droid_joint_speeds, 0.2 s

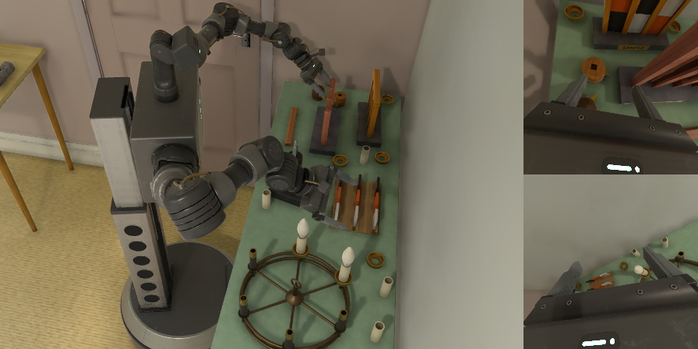R joints -13 128 36 136 -57 -15 14, 514 -373 422, 82 -4 -58, -33 -86 -40, 110. L joints 76 71 -93 82 -29 10 -103, 623 516 96, 63 -33 -70, -46 -89 0, 81. Torso joints 719. Base. Camera 232 -1227 1467, 5 68 -73, 100 -6 1

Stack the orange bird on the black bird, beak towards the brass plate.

[0.01, 0.00, 0.00, 0.01, 0.00, 0.00, 0.00, 0.00, -0.10, -0.33, -0.01, -0.74, 0.06, 0.26, -0.07, 0.27, 0.000, 0.000, 0.000, 0.00]
